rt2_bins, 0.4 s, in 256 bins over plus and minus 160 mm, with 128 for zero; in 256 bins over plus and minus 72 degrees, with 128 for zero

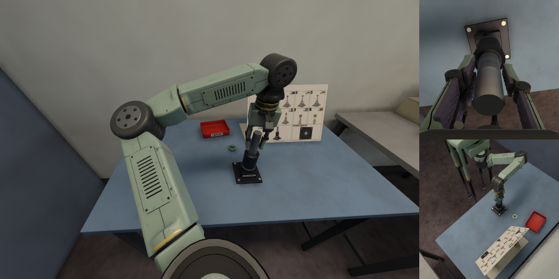R 625 -124 981, 0 0 -100, -4 -100 0, 37. Base. Camera 240 7 1328, 75 7 -66, 9 -100 0

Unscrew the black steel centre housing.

0 128 128 128 128 128 180 254 128 128 128
